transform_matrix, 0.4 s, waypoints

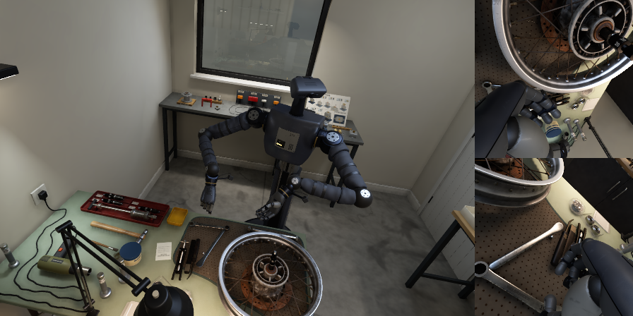R 516 -217 133, -2 -1 -100, 90 44 -2, 17, tips 17 24 106, 17 69 107, 6 43 74, -10 40 66, -21 39 60. L 545 78 298, 91 -42 0, 0 0 100, 32, tips 15 -24 124, 21 -70 126, 4 -70 126, -13 -71 122, -27 -72 109. Base. Camera 1409 334 1157, -76 -37 -54, -49 86 11
right matrix: -0.442 0.897 -0.022 0.516 0.897 0.442 -0.011 -0.217 0.000 -0.025 -1.000 0.133; gripper: 0.017; thumb: 0.017 0.024 0.106; index: 0.017 0.069 0.107; middle: 0.006 0.043 0.074; ring: -0.010 0.040 0.066; little: -0.021 0.039 0.060
left matrix: 0.424 -0.002 0.906 0.545 0.906 0.005 -0.424 0.078 -0.003 1.000 0.004 0.298; gripper: 0.032; thumb: 0.015 -0.024 0.124; index: 0.021 -0.070 0.126; middle: 0.004 -0.070 0.126; ring: -0.013 -0.071 0.122; little: -0.027 -0.072 0.109
base: 0.000 0.000 0.000

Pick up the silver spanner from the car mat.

right matrix: -0.422 0.907 -0.003 0.523 0.907 0.422 0.000 -0.224 0.001 -0.003 -1.000 -0.002; index: 0.016 0.069 0.108; middle: 0.006 0.044 0.075; ring: -0.010 0.040 0.067
left matrix: 0.424 -0.002 0.906 0.545 0.906 0.005 -0.424 0.079 -0.004 1.000 0.004 0.298; thumb: 0.015 -0.023 0.124; little: -0.028 -0.072 0.109
